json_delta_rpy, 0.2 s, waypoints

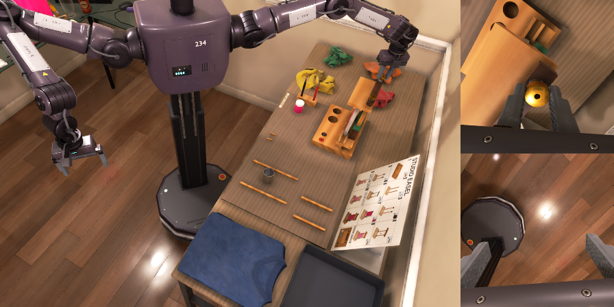R 321 -399 1159, 0 0 -100, 0 -100 0, 110. L 155 841 1135, 0 0 -100, 29 96 0, 27. Base. Camera 999 -154 2000, -57 21 -80, 30 95 3

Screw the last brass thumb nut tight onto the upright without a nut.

{"right": {"position": {"x": 0.0, "y": -0.5, "z": -0.1}, "rotation": {"roll": -0.1, "pitch": 0.0, "yaw": -0.2}}, "left": {"position": {"x": 0.0, "y": 0.0, "z": -2.0}, "rotation": {"roll": -0.3, "pitch": 0.1, "yaw": 0.0}, "grip": 0.00}, "base": {"forward": -0.2, "left": -0.3, "turn_left": 0.0}}
